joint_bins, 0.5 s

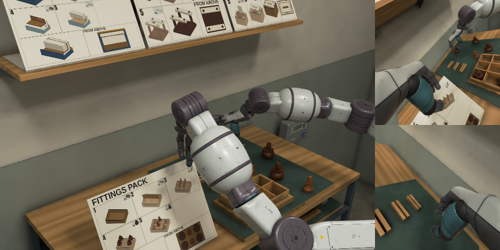R joints 137 2 -88 57 -106 66 -141, 956 211 149, 4 2 -100, 94 35 4, 34, tips 21 31 153, 30 85 155, 5 85 154. L joints 131 66 -49 67 91 -101 -26, 733 629 322, 0 0 -100, -87 50 0, 32, tips 22 -32 154, 30 -84 155, 6 -84 154. Torso joints 285. Base. Camera -192 1451 1026, 68 -60 -43, -65 -76 3

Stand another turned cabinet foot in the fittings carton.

122 118 135 71 142 119 76 72 128 128 128 128 128 128 128 128 128 128 128 128 128 128 128 128 68 128 128 128 128 128 128 128 128 128 128 128 128 128
